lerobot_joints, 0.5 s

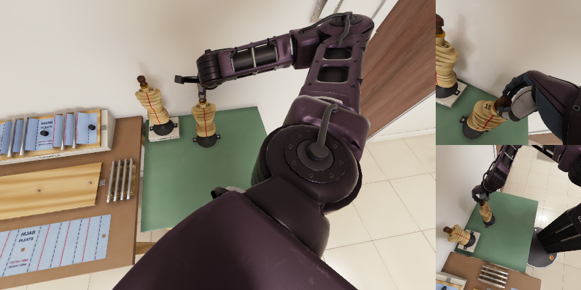R joints 87 83 -104 126 40 -74 107, 431 -359 293, 12 10 -99, 65 -76 1, 24, tips 13 18 105, 20 55 104, 5 56 105, -8 36 47, -18 35 43. Torso joints 774. Base. Head -49 61. Camera 94 -52 737, 32 -37 -87, -76 -65 0
{"j1.pos": 86.9, "j2.pos": 82.8, "j3.pos": -104.3, "j4.pos": 125.7, "j5.pos": 39.5, "j6.pos": -74.1, "j7.pos": 106.9, "grip.pos": 30, "thumb_x.pos": 13.0, "thumb_y.pos": 18.2, "thumb_z.pos": 104.6, "index_x.pos": 20.3, "index_y.pos": 54.9, "index_z.pos": 104.4, "middle_x.pos": 5.1, "middle_y.pos": 55.6, "middle_z.pos": 104.7, "ring_x.pos": -8.3, "ring_y.pos": 35.5, "ring_z.pos": 47.3, "little_x.pos": -18.3, "little_y.pos": 35.3, "little_z.pos": 42.9, "t1.pos": 773.8, "forward.pos": 0.0, "left.pos": 0.0, "turn_left.pos": 0.0, "pan.pos": -49.2, "tilt.pos": 60.6}

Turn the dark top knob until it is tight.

{"j1.pos": 85.8, "j2.pos": 90.2, "j3.pos": -101.6, "j4.pos": 116.6, "j5.pos": 63.4, "j6.pos": -42.5, "j7.pos": 37.5, "grip.pos": 42, "thumb_x.pos": 12.3, "thumb_y.pos": 15.5, "thumb_z.pos": 104.4, "index_x.pos": 20.3, "index_y.pos": 61.5, "index_z.pos": 105.3, "middle_x.pos": 5.2, "middle_y.pos": 62.1, "middle_z.pos": 105.7, "ring_x.pos": -8.3, "ring_y.pos": 33.6, "ring_z.pos": 51.4, "little_x.pos": -17.4, "little_y.pos": 32.8, "little_z.pos": 49.0, "t1.pos": 773.7, "forward.pos": -0.2, "left.pos": -0.1, "turn_left.pos": 0.0, "pan.pos": -49.1, "tilt.pos": 60.6}
